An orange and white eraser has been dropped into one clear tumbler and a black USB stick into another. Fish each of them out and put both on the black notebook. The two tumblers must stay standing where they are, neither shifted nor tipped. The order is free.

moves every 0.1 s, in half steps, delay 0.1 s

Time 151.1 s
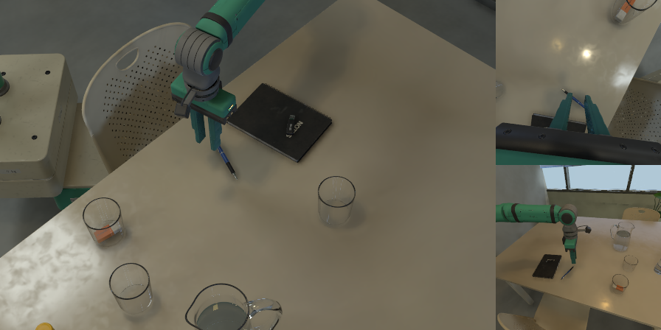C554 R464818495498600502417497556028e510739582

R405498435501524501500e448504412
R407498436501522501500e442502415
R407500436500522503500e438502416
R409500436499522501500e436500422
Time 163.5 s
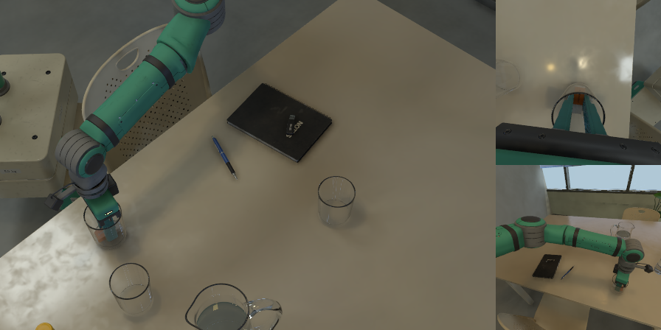C554 R411844458500600500445500584021e465752535

R500498500
hold
R500498500
R503498500
hold
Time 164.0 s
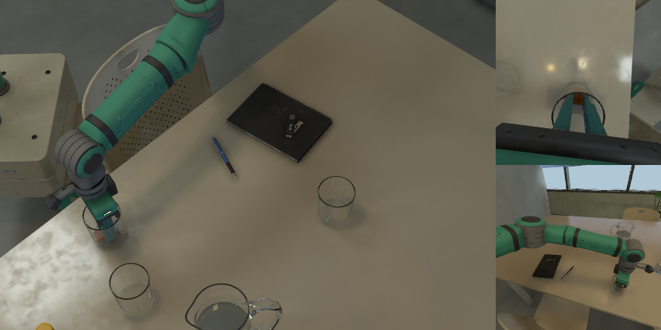C554 R410844457500600500445500584021e464752535

hold
hold
hold
R497496500
hold
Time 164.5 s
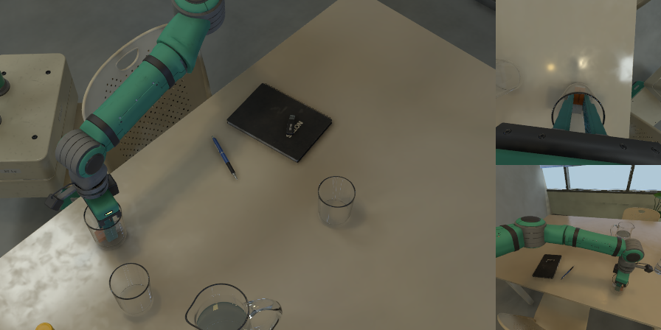C554 R411844457500600500445500584021e465752535

hold
R500498500
hold
hold
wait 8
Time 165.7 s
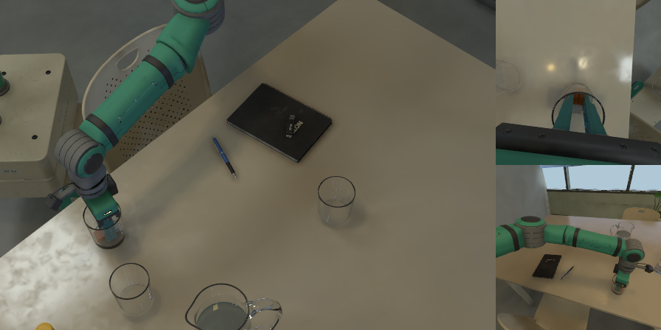C554 R411844457500600500445500584021e465752535

hold
hold
hold
hold
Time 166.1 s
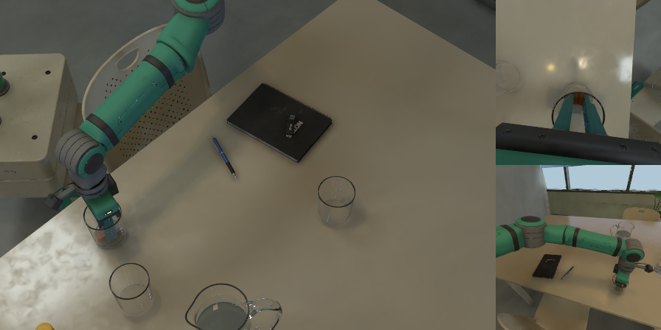C554 R411844457500600500445500584021e465752535

R500498500
hold
hold
hold
hold
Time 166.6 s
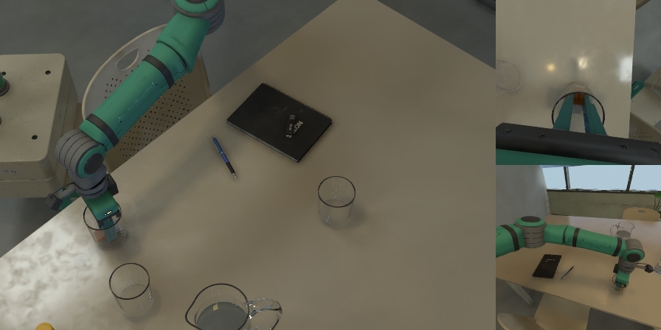C554 R411844457500600500445500584021e465752535

R500498500
hold
hold
hold
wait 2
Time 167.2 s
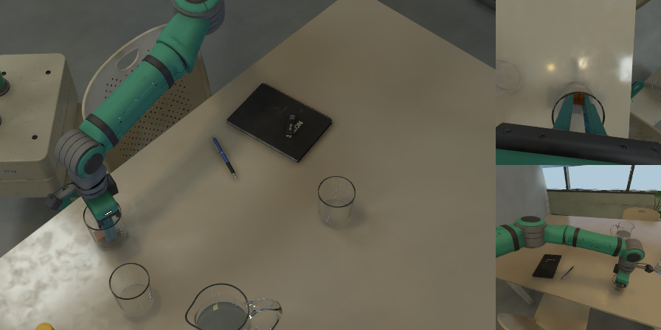C554 R411844457500600500445500584021e465752535

R500498500
hold
hold
R503498500
hold
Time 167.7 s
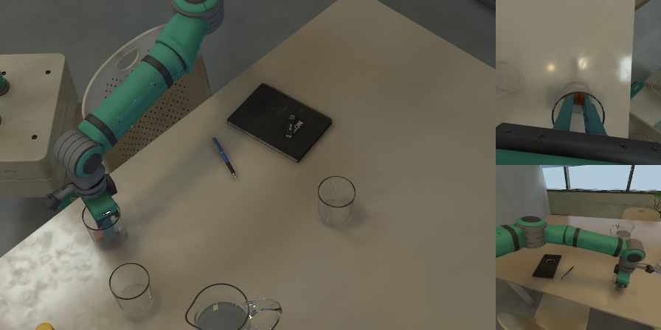C554 R410844457500600500446500584021e464752535

R503498500
hold
hold
R497496500
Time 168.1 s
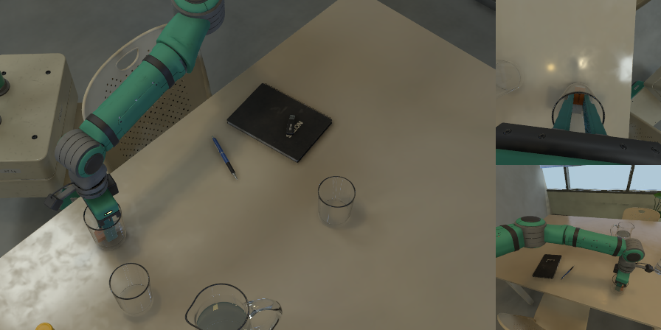C554 R411844457500600500445500584021e465752535

hold
R499498501
hold
R500498500
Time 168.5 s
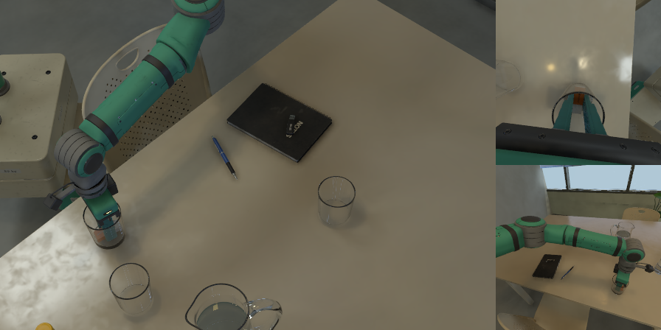C554 R411843457500600500445500584021e465752535

hold
hold
hold
hold
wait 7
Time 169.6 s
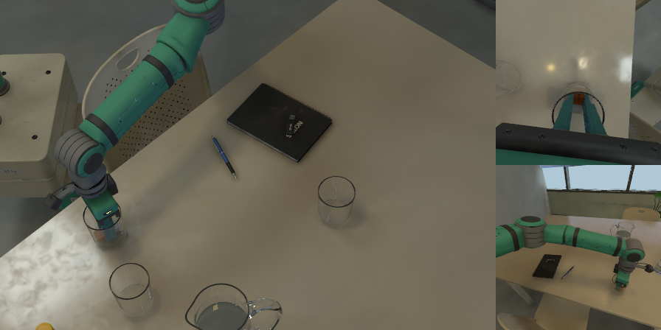C554 R411843457500600500445500584021e465752535

hold
hold
R500496500
hold
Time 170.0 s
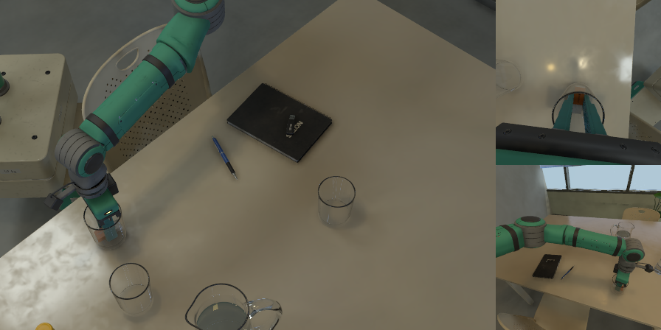C554 R411843457500600500445500584021e465752535

hold
hold
R500498500
hold
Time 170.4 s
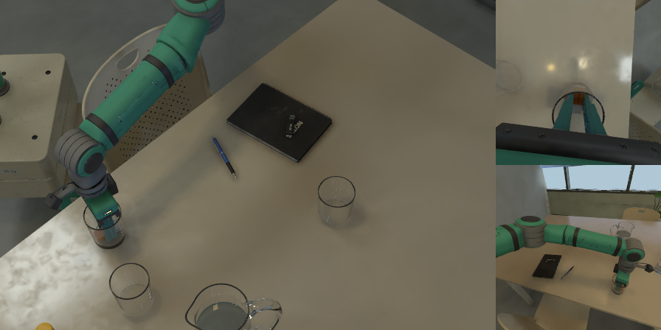C554 R411843457500600500445500584021e465752535

hold
R497498500
hold
hold
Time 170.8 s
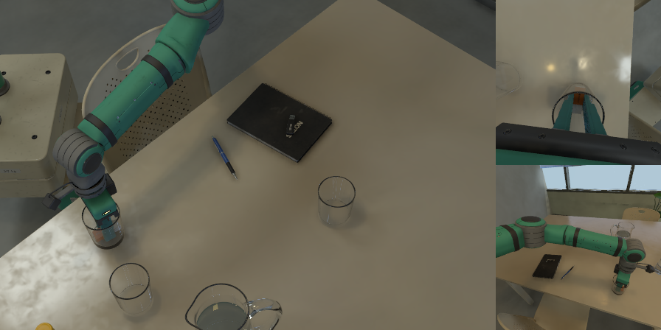C554 R410843457500600500446500584021e464752535

R504498501
R506498500
hold
hold
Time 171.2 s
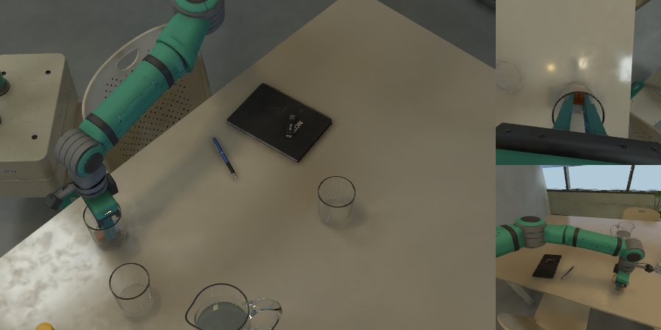C554 R411843457500600500445500584021e465752535

hold
hold
R499498501
hold
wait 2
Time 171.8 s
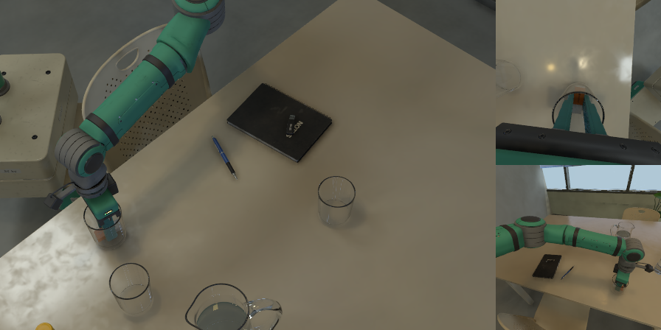C554 R411843457500600500445500584021e465752535

R500498500
hold
hold
hold
hold
R500496500
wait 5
R501498501
hold
hold
hold
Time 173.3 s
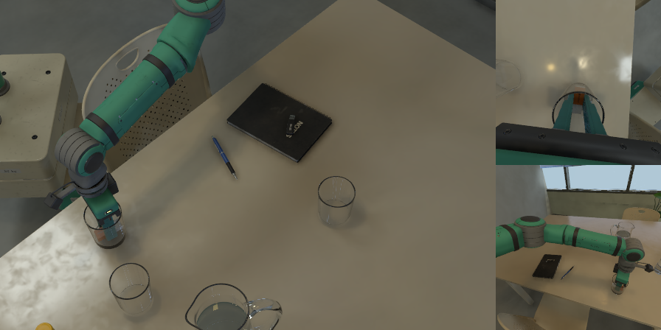C554 R411843458500600500445500584021e465752536

hold
hold
R501498499
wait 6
R501496501
hold
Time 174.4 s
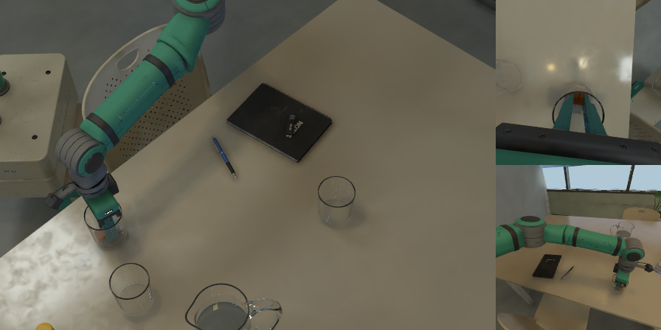C554 R411843457500600500445500584021e465752535

hold
hold
hold
hold
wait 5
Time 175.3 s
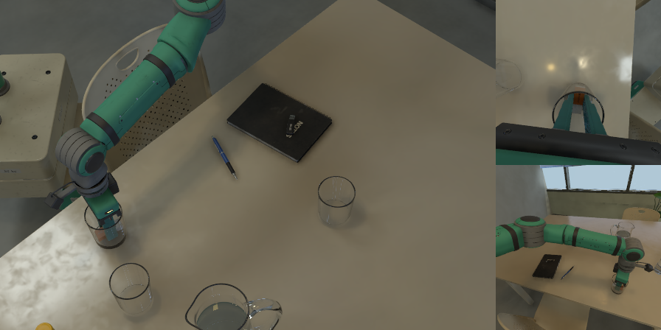C554 R411843457500600500445500584021e465752536

hold
hold
hold
hold
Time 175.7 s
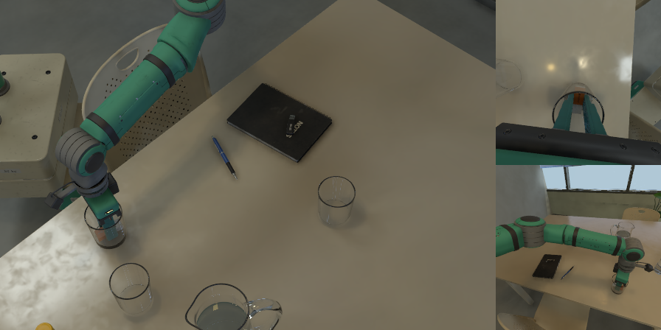C554 R411843457500600500445500584021e465752536

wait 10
R500496500
hold
hold
hold
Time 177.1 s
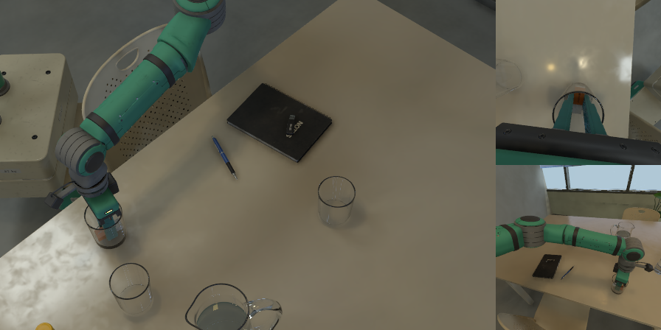C554 R411843457500600500445500584021e465752536

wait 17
R500496500
hold
hold
hold
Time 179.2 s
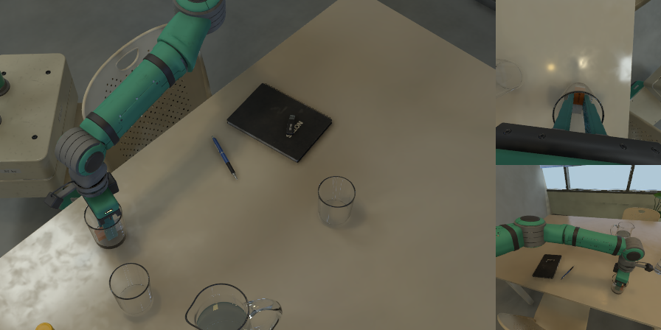C554 R411842457500600500445500584021e465752536

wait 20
R500496500
hold
hold
hold
hold
hold
hold
hold
hold
hold
R497498500
hold
R500498500
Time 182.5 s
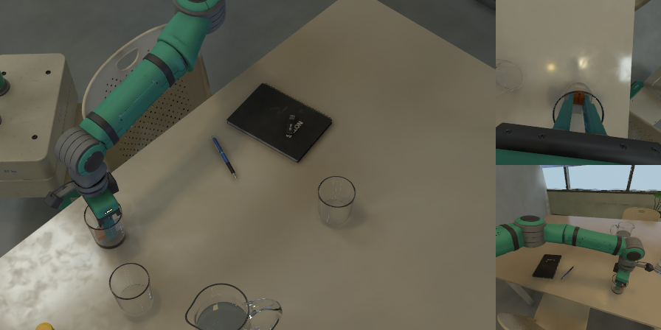C554 R411842457500600500445500584021e465752535

hold
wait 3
R500496500
hold
hold
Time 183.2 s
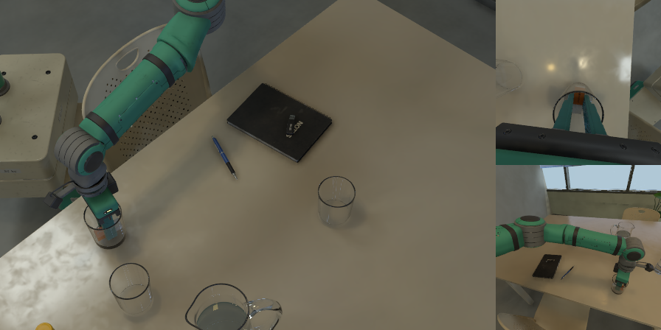C554 R411842457500600500445500584021e465752535

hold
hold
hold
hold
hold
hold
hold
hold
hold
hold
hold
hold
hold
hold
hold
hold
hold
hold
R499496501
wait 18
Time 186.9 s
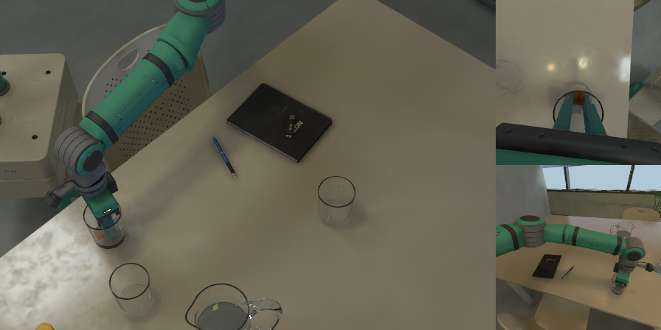C554 R411842458500600500445500584021e465752535

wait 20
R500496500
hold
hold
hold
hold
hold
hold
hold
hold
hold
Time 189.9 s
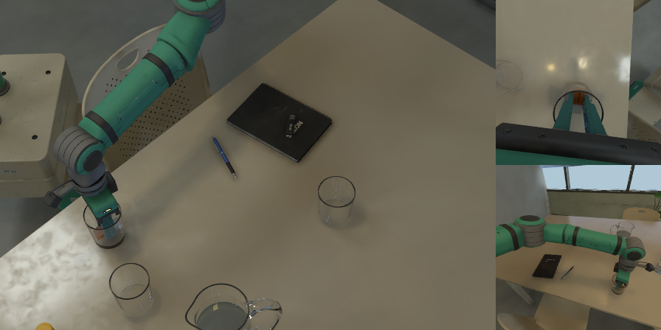C554 R411842457500600500445500584021e465752535

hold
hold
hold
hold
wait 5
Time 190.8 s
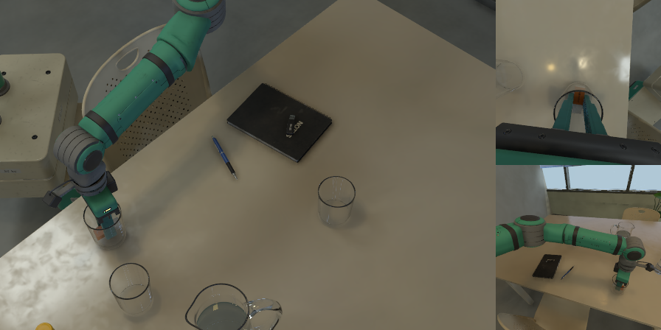C554 R411841457500600500445500584022e465752535

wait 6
R500498500
hold
hold
hold
R500498500
hold
R500496500
R500494500
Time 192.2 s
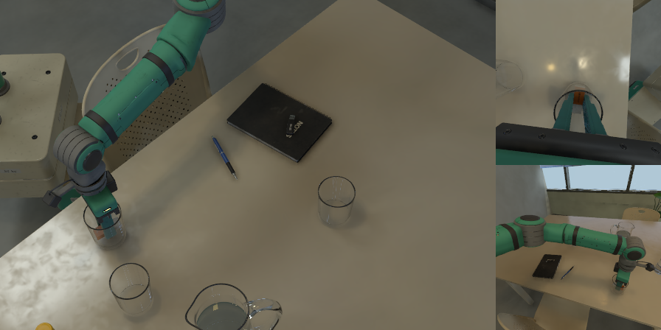C554 R411841457500600500445500584021e465751535

hold
hold
hold
R500480500e504482498
R500456500e508470497
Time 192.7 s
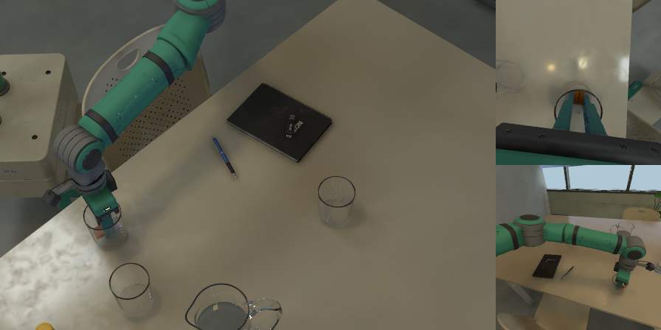C554 R411840458500600500445500584021e465751535

R500434500e513462498
R500424500500500500500e511460497
R500422500e510458498
R500432500e507464498
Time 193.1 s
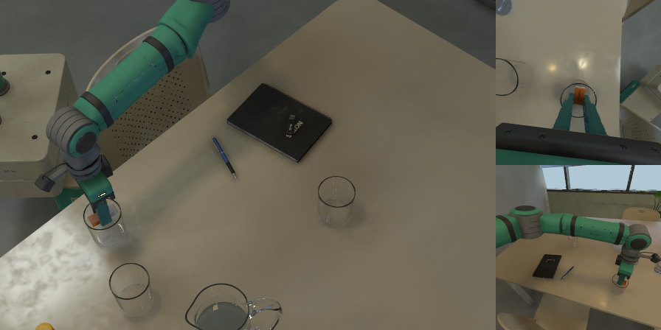C554 R411826457500600499445501584021e468744535

R500458500
hold
hold
hold
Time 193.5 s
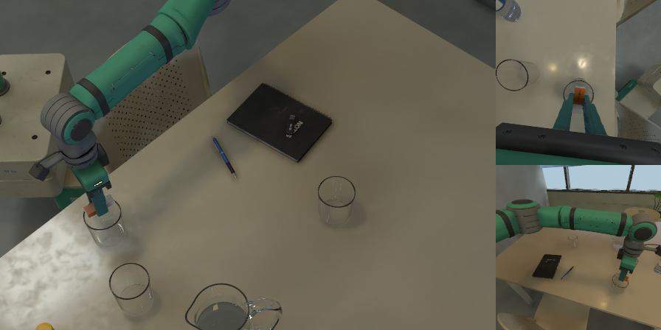C554 R411819457500600500445500584021e469739535

R525500526
R552500550
R571500565e579498559
R575502572e579496564
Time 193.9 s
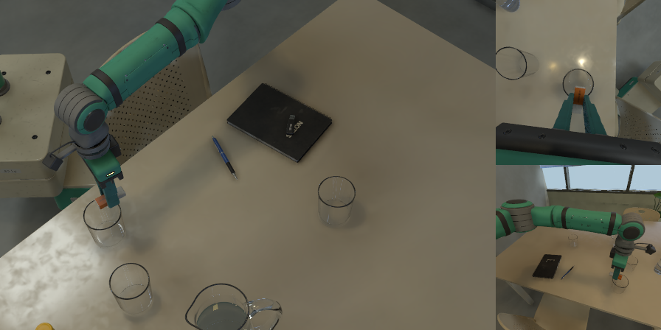C554 R416819462500600499445501584021e475739539

R580500576e578498572
R578500577e574500576
R578500577e567498578
R580500576e564498581
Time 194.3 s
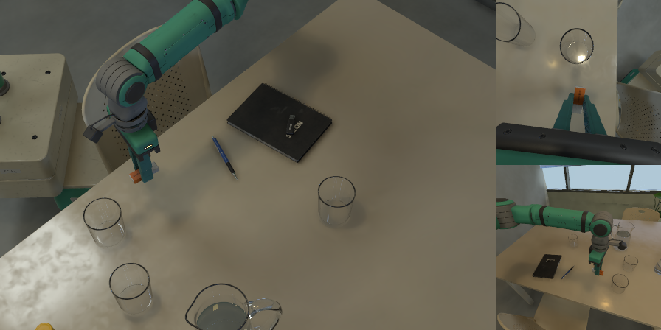C554 R434819480500600499445501584021e492739555

R580500576e560498585
R581502577e555496588
R581502577e552494591
R580500576
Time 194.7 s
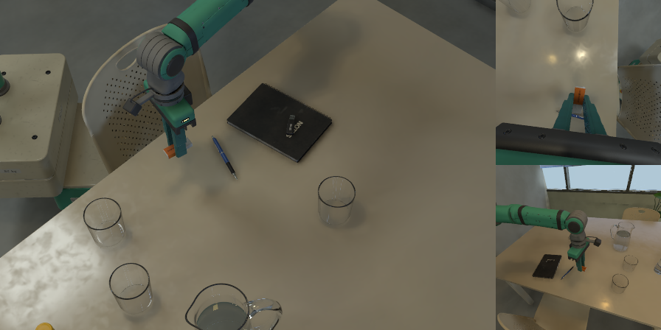C554 R451819496500600499445501584021e505738573

R578500577
R578500577
R580500576e531490596
R580502576e525486597
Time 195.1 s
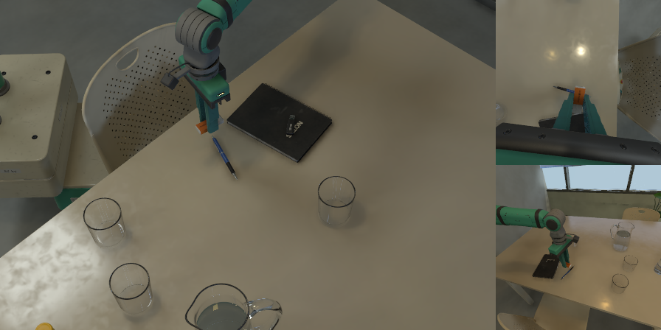C554 R466819510500600499445501584021e515738594

R578506574e520490597
R578510574
R577522573
R572538569
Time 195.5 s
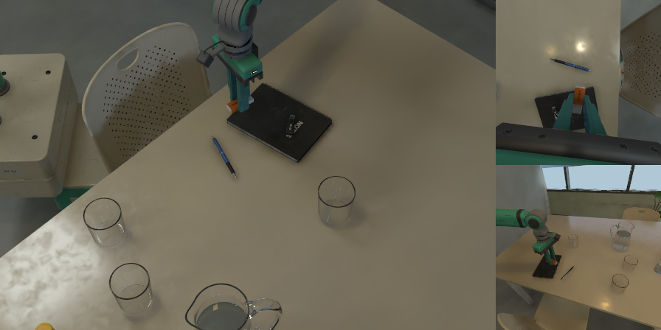C554 R485821528500600499445500584021e519736616

R559556557
R544568543e496526545
R528566526
R515558514
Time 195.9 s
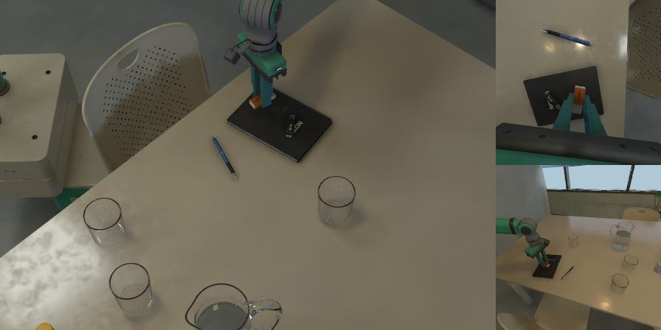C554 R497833539500600500445500584021e519741631

R504546504
R501534501
R500524500
R500518500
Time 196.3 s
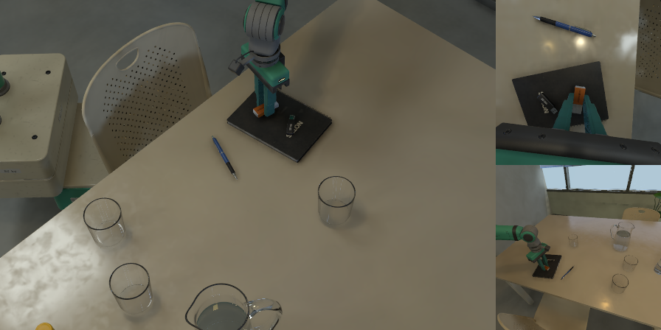C554 R498843540500600500445500584021e518747632

R500510500
R500504500
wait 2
R500500500500500500539
hold
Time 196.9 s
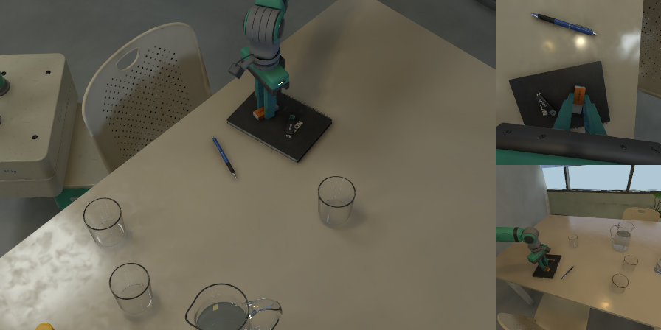C554 R498845540500600500445500584021e518749632

hold
hold
hold
hold
R500488500
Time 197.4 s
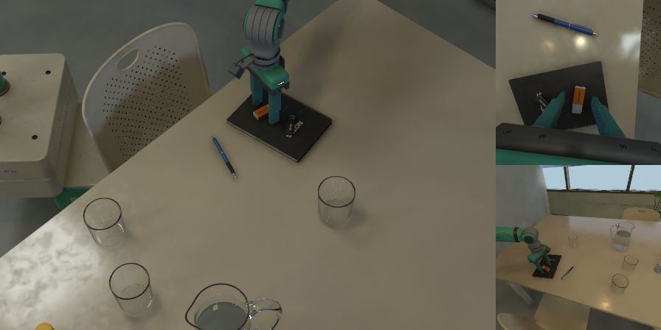C554 R498845540500600500445500584060e518749632

R500468500
R500446500e507462501
R500428500
R500418500
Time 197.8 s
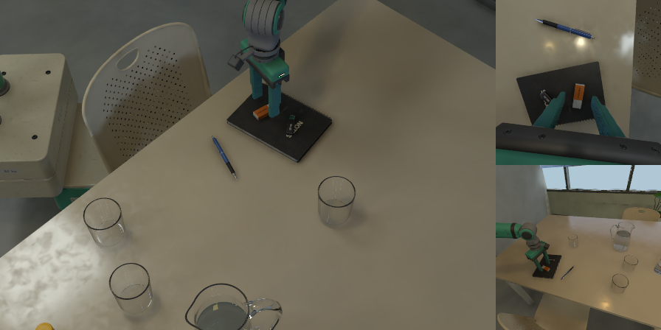C554 R498836540500600500445500584060e519745633

R500414500
R500420500e504450501
R500432500e503454500
R500452500
